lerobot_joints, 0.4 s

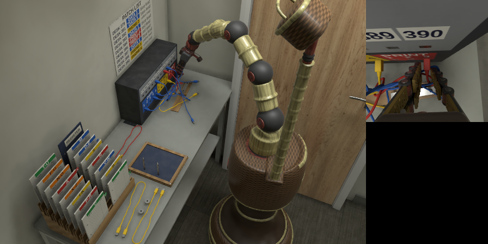R joints 47 31 20 76 21 36 -51, 593 -515 914, 36 -7 -93, -20 -98 0, 23. Torso joints 167. Camera 166 1292 2308, 15 -69 -71, -98 -22 0
{"j1.pos": 47.0, "j2.pos": 31.3, "j3.pos": 20.4, "j4.pos": 75.7, "j5.pos": 21.2, "j6.pos": 36.2, "j7.pos": -50.7, "grip.pos": 17, "t1.pos": 166.6}

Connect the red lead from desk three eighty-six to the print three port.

{"j1.pos": 47.7, "j2.pos": 25.2, "j3.pos": 19.9, "j4.pos": 80.1, "j5.pos": 18.0, "j6.pos": 39.5, "j7.pos": -49.0, "grip.pos": 17, "t1.pos": 166.7}
